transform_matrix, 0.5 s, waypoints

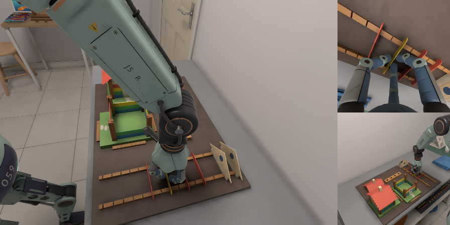R 506 -117 838, 0 0 -100, 100 1 0, 14, tips 0 -15 147, 13 8 147, -13 8 146. Base. Camera 409 -334 1320, 25 67 -70, 96 -27 8
matrix: -0.007 1.000 -0.002 0.506 1.000 0.007 -0.003 -0.117 -0.003 -0.003 -1.000 0.838; gripper: 0.014; thumb: 0.000 -0.015 0.147; index: 0.013 0.008 0.147; middle: -0.013 0.008 0.146
base: 0.000 0.000 0.000

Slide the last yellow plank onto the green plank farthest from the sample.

matrix: -0.007 1.000 0.001 0.506 1.000 0.007 -0.004 -0.116 -0.004 0.001 -1.000 0.835; gripper: 0.004; thumb: 0.000 -0.010 0.147; index: 0.008 0.005 0.147; middle: -0.009 0.006 0.146
